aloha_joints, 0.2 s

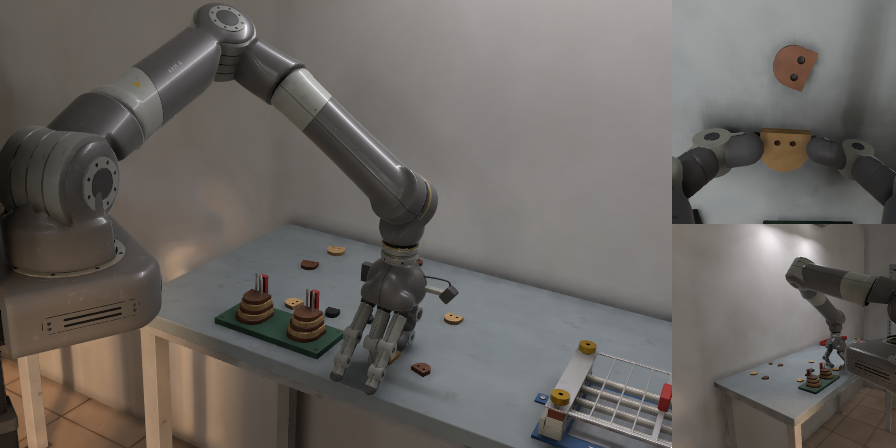R joints -37 66 -62 112 57 66 74, 549 -92 9, 0 0 -100, -91 -41 0, 32, tips 0 -28 159, 30 125 157, 0 28 162, -30 124 157. Torso joints 791. Base. Camera -145 -922 638, 53 77 -35, 83 -55 5
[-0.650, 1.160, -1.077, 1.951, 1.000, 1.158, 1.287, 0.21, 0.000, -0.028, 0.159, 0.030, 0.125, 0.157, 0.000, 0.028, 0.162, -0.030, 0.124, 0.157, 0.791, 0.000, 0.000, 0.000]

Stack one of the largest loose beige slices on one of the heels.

[-0.652, 1.160, -1.077, 1.952, 1.001, 1.158, 1.288, 0.11, 0.000, -0.027, 0.157, 0.030, 0.122, 0.160, 0.000, 0.023, 0.158, -0.030, 0.120, 0.160, 0.791, 0.000, 0.000, 0.000]
